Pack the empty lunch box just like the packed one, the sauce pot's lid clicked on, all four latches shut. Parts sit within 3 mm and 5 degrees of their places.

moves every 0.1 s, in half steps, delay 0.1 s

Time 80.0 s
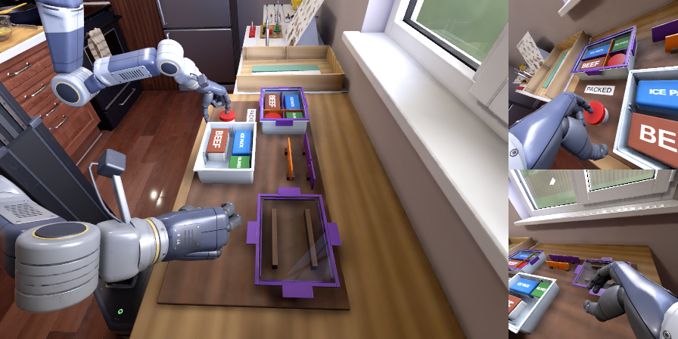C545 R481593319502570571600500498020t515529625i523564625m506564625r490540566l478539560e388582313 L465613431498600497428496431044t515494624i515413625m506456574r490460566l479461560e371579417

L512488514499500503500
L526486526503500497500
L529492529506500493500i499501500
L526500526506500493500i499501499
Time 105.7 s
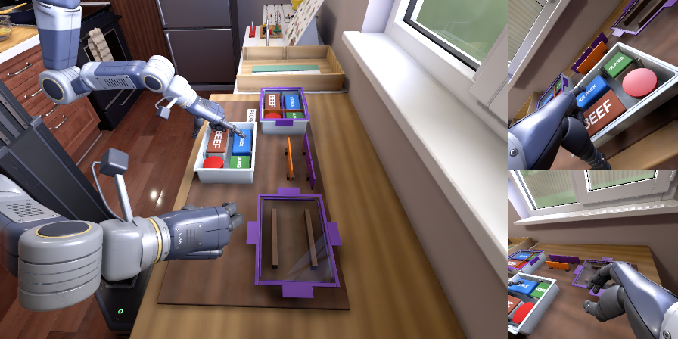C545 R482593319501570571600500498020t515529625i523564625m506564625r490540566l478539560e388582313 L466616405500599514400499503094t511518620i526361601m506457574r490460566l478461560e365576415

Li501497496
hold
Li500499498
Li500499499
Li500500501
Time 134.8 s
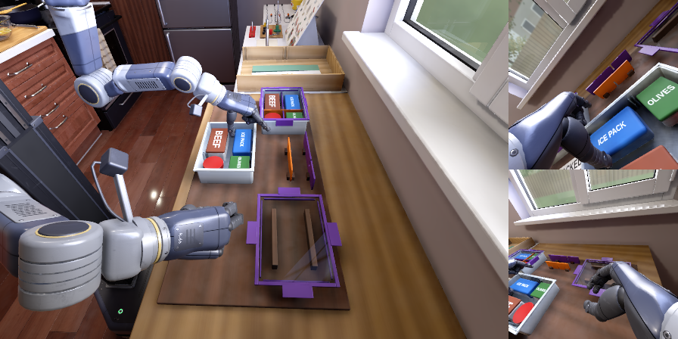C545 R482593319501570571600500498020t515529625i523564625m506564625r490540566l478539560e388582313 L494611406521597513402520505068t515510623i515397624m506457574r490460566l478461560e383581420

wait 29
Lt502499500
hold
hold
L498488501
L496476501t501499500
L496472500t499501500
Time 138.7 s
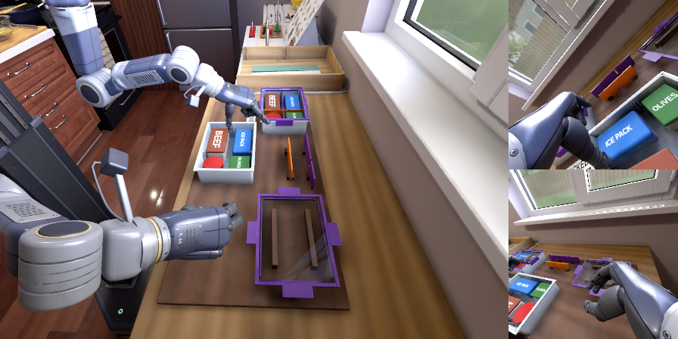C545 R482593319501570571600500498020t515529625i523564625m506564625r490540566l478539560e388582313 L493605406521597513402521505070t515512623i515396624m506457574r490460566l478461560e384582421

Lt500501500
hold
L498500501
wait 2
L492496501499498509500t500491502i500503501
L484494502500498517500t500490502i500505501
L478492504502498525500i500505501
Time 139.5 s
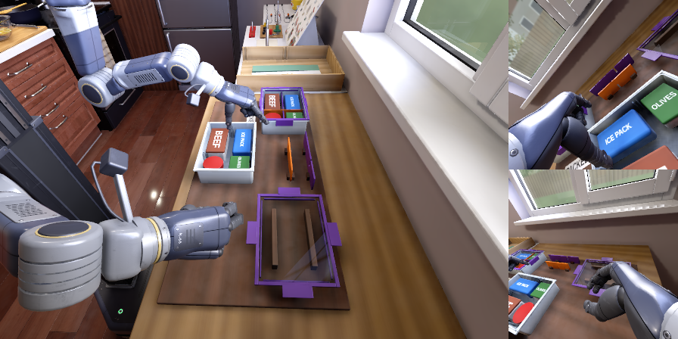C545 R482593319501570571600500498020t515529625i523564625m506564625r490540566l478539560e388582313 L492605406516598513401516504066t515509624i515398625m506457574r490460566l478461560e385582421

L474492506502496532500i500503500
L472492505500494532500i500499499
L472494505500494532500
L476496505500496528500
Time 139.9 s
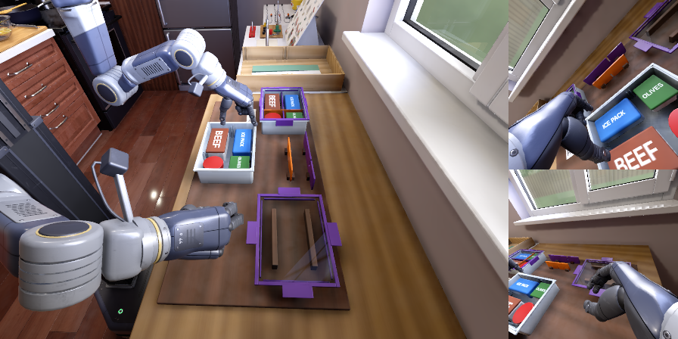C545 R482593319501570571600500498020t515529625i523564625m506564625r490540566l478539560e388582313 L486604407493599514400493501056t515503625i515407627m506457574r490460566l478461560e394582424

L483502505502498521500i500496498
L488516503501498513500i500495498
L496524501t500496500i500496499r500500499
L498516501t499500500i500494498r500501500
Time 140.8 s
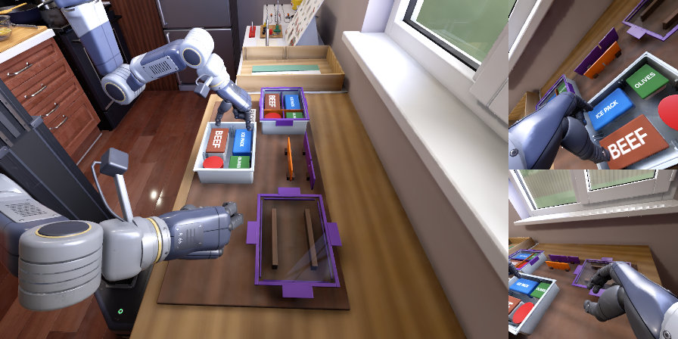C545 R482593319501570571600500498020t515529625i523564625m506564625r490540566l478539560e388582313 L482607408480597514402479499056t515502625i515406627m506457574r490460566l478461560e400582425

Lt500498500i500494499
Lt500492501i500501500m500500499r500500498l501500498
Lt500486501i500508501m500500497r500500497l501500497
Lt500485501i500511502r500500497
Lt500513499i500488497m500500502r500500502l500500502
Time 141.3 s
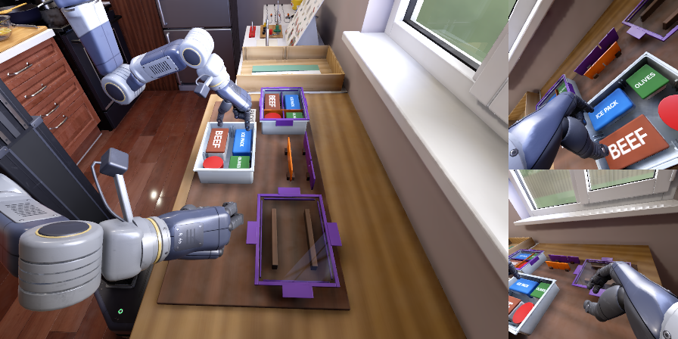C545 R482593319501570571600500498020t515529625i523564625m506564625r490540566l478539560e388582313 L482607408480597514402480499043t515493626i515414628m506457572r490460564l479461558e400582425

L496502500m500500502r500500502l500500502
L493504499t500517498m500500503
L491506499r500500501
L494506500
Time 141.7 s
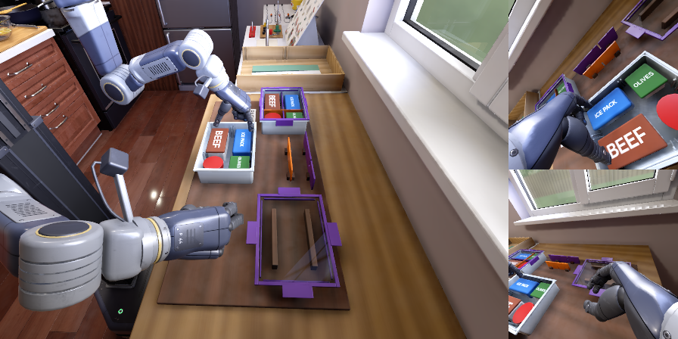C545 R482593319501570571600500498020t515529625i523564625m506564625r490540566l478539560e388582313 L482608407480597514402480499064t515508624i515399625m506457574r490460565l479461559e399582425

hold
L496500501
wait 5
L500500500
L502502499
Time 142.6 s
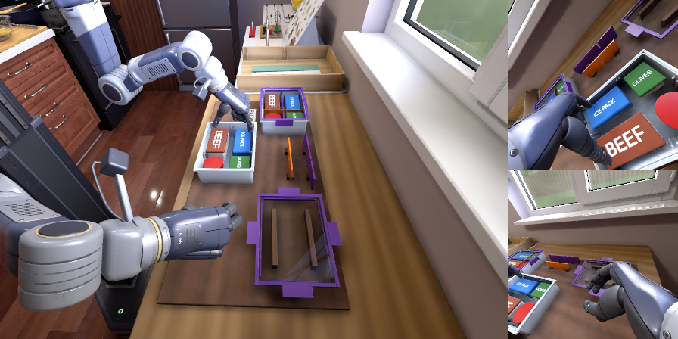C545 R482593319501570571600500498020t515529625i523564625m506564625r490540566l478539560e388582313 L481608407480597514402480499066t515508624i515399625m506457574r490460566l479461559e398582425

L503502501
L503502501
L500504500
L498506501
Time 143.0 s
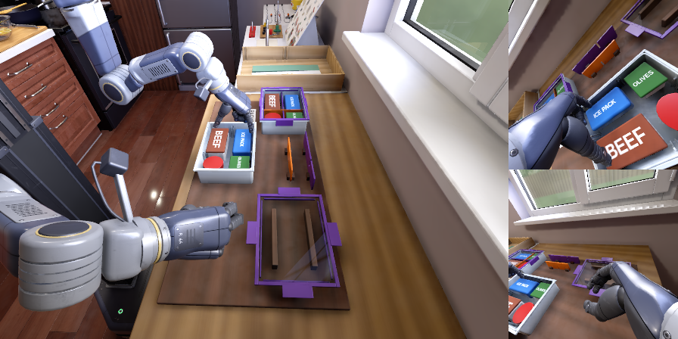C545 R482593319501570571600500498020t515529625i523564625m506564625r490540566l478539560e388582313 L482609407480597514402479499066t515508624i515399625m506457574r490460566l479461559e398582425

L498506501
L498504501
L498502501
L498502501
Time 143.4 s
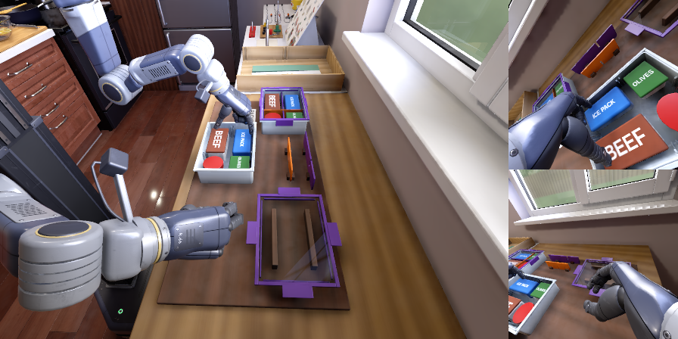C545 R482593319501570571600500498020t515529625i523564625m506564625r490540566l478539560e388582313 L482610407480597514402480499065t515508624i515399625m506457574r490460566l479461559e398582425

hold
Li500499500
hold
hold
hold
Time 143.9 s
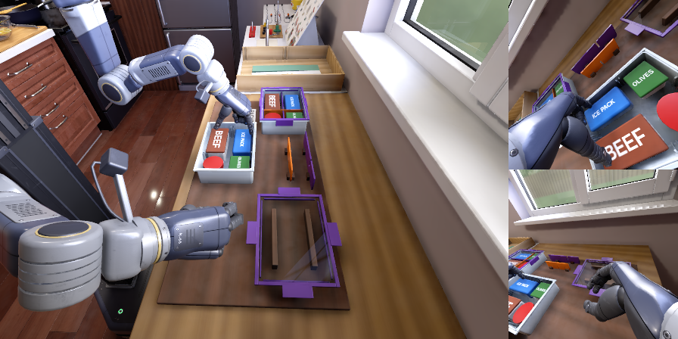C545 R482593319501570571600500498020t515529625i523564625m506564625r490540566l478539560e388582313 L482610407480597514402480499065t515508624i515399625m506457574r490460566l479461559e398582425

hold
L498500501i500499499
L500498500
Li500498499
L503500501
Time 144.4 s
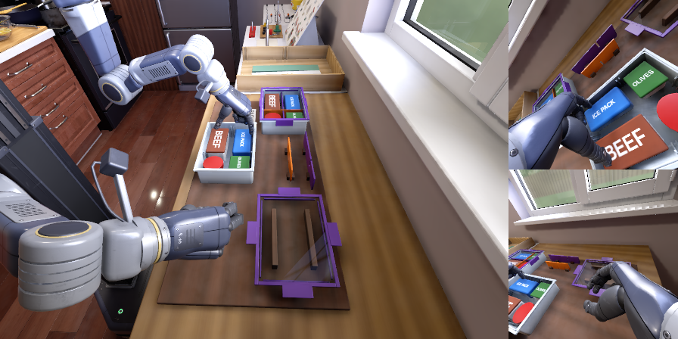C545 R482593319501570571600500498020t515529625i523564625m506564625r490540566l478539560e388582313 L482610407480597514402480499065t515508624i515400625m506457574r490460566l479461559e398582425

hold
L501502502
L501504502i500497499
Li500498499
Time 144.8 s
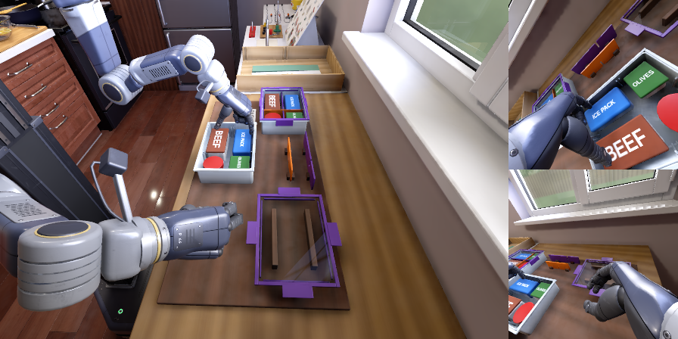C545 R481593319501570571600500498020t515529625i523564625m506564625r490540566l478539560e388582313 L482611407480597514402480499065t515508624i515400625m506457574r490460566l479461559e398582425

Li500499500
Li500499500
Li501500500
Li501501500
Li501501500
Li501501501
Li500502501
Li500503501
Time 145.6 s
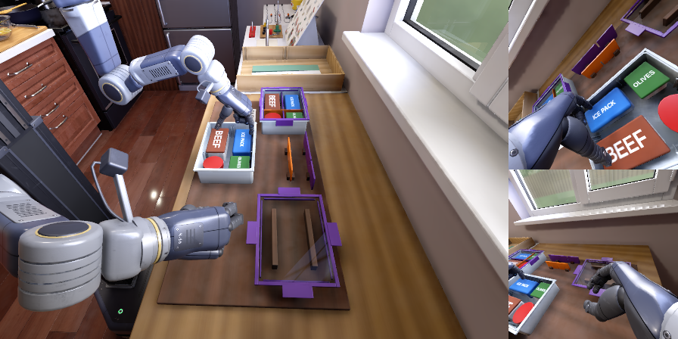C545 R482593319501570571600500498020t515529625i523564625m506564625r490540566l478539560e388582313 L483611407480597514402480499064t515508624i515403626m506457574r490460566l479461559e398582425

hold
L496504501
L494504500i501502500
hold
L492504501
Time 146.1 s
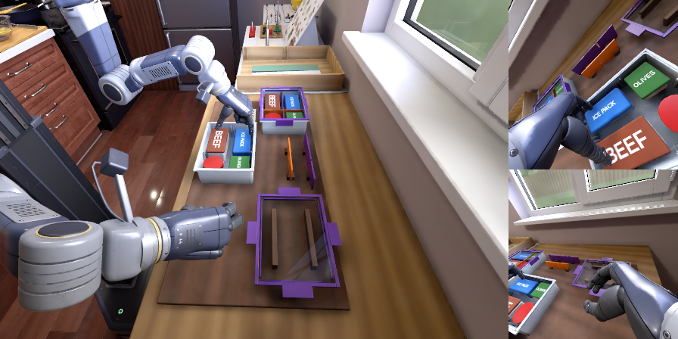C545 R482593319501570571600500498020t515529625i523564625m506564625r490540566l478539560e388582313 L483611407481597514402480499063t515508624i515403626m506457574r490460566l479461559e398582425

L491504499
L490504497i501504501
Li501505502
L492504497i501507502
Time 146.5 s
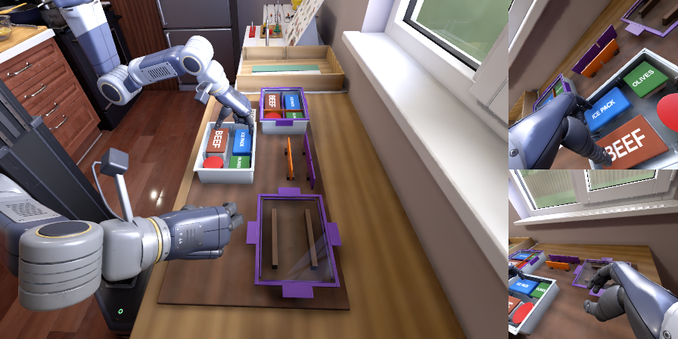C545 R482593319501570571600500498020t515529625i523564625m506564625r490540566l478539560e388582313 L482611407481597514402481499064t515508624i515402625m506457574r490460566l479461559e397582424

L492504497i501508502
L492504497
hold
Li502507501
hold
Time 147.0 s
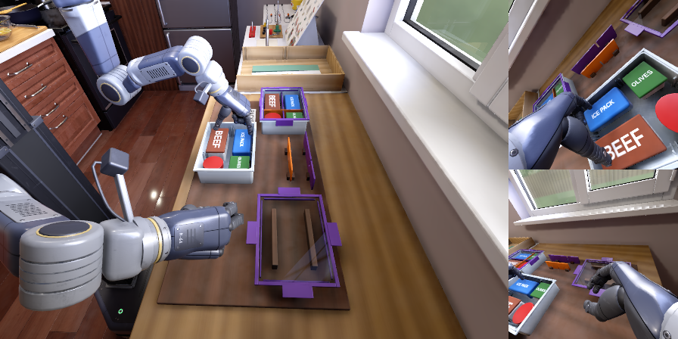C545 R482593319501570571600500498020t515529625i523564625m506564625r490540566l478539560e388582313 L482611407481597514402481499064t515508624i514402626m506457574r490460566l479461559e397582424

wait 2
Li502507502
Li502508502
L494504496i502509502
hold
L493504494
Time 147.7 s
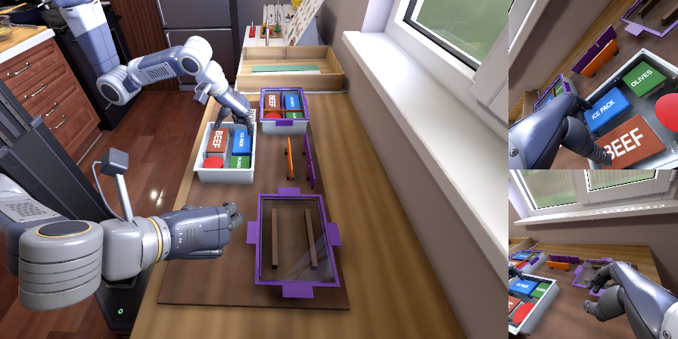C545 R482593319501570571600500498020t515529625i523564625m506564625r490540566l478539560e388582313 L482611407481597514402481499064t515508624i515403626m506457574r490460566l479461559e397582424

hold
L493504494i503509502
hold
hold
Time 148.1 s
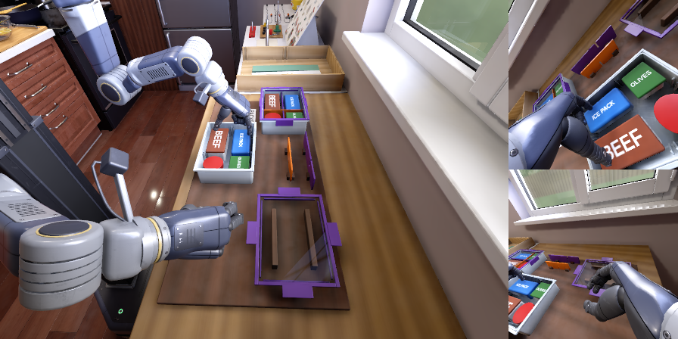C545 R482593319501570571600500498020t515529625i523564625m506564625r490540566l478539560e388582313 L482611406481597514402481499063t515508624i515404626m506457574r490460566l479461559e397582424

hold
Li502507501
Li502506501
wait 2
L495502498i502505501
L497500499
L498500501
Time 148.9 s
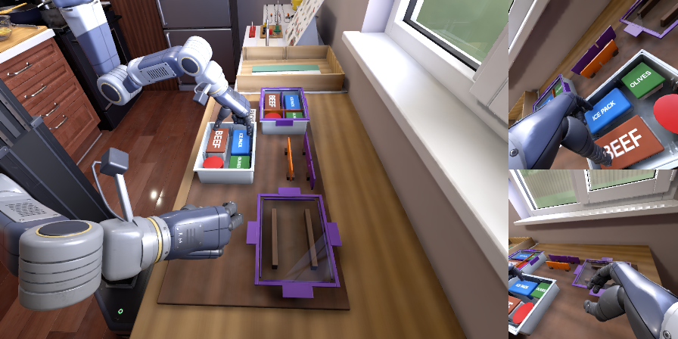C545 R482593319501570571600500498020t515529625i523564625m506564625r490540566l478539560e388582313 L482611406481597514402481499062t515508624i515405627m506457574r490460566l479461559e397582424

L498496501i502504501
L494484500
L486472497
L467476492i499495499
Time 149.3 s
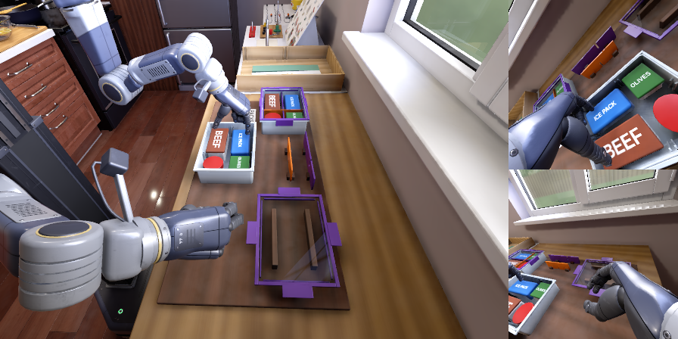C545 R482593319501570571600500498020t515529625i523564625m506564625r490540566l478539560e388582313 L481608406480597514402480499060t515508624i517409627m506457574r490460566l479461559e398582425

L447488487i498491498
L438496486i498490498
L441498487
L458506491
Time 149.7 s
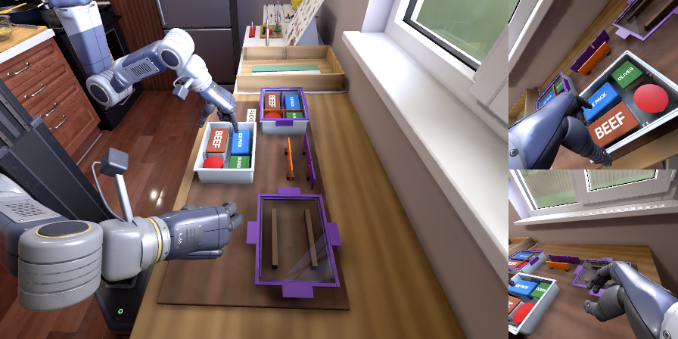C545 R482593319501570571600500498020t515529625i523564625m506564625r490540566l478539560e388582313 L470606403480597514402480499065t515508624i516399625m506457574r490460566l479461559e390582423

L474512495
L488510498
hold
hold
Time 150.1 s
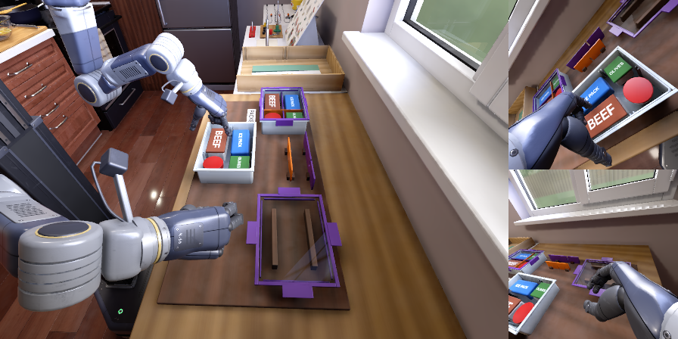C545 R482593319501570571600500498020t515529625i523564625m506564625r490540566l478539560e388582313 L465608402480597514402480499065t515508624i515400625m506457574r490460566l479461559e383581421

hold
hold
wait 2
L501498502500500506500
L502496506500498515500
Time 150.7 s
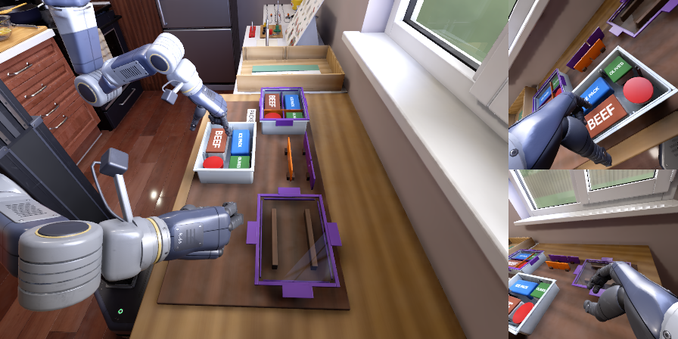C545 R482593319501570571600500498020t515529625i523564625m506564625r490540566l478539560e388582313 L465608402479597514402479499065t515508624i515400625m506457574r490460566l479461559e383581421

L501496508500498517500
L502494510500498517500
L501494508500498515500
L500496504500498511500
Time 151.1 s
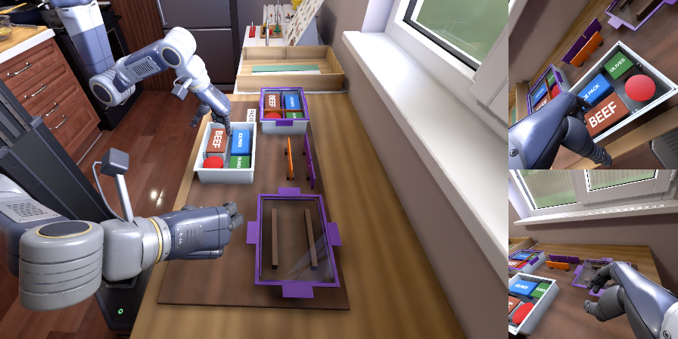C545 R482593319501570571600500498020t515529625i523564625m506564625r490540566l478539560e388582313 L466607404467593514406466498065t515508624i515400625m506457574r490460566l479461559e392582423

L499498503500498506500
hold
hold
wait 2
L498502501
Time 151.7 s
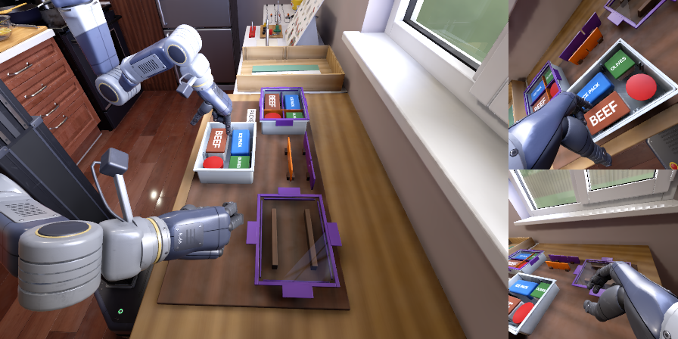C545 R482593319501570571600500498020t515529625i523564625m506564625r490540566l478539560e388582313 L466606404463592513407463497065t515508624i515400625m506457574r490460566l479461559e396582424

L498506501
L498508501
L498506501
L498506501
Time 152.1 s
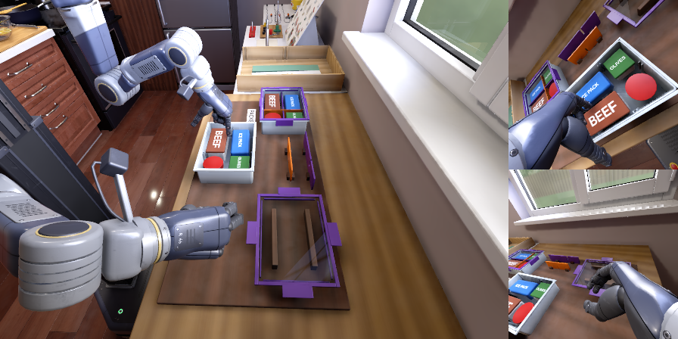C545 R482593319501570571600500498020t515529625i523564625m506564625r490540566l478539560e388582313 L466608404463592513407463497065t515508624i515400625m506457574r490460566l479461559e395582424

L500506500
L500504500
L500502500
L500500500
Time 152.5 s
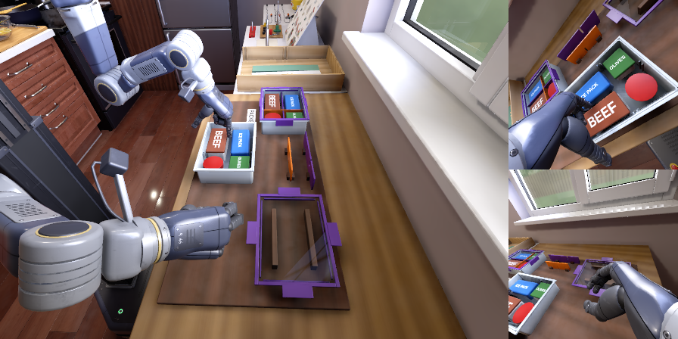C545 R482593319501570571600500498020t515529625i523564625m506564625r490540566l478539560e388582313 L466609404463592513407463497065t515508624i515399625m506457574r490460566l479461559e395582424

L503500501
hold
hold
hold
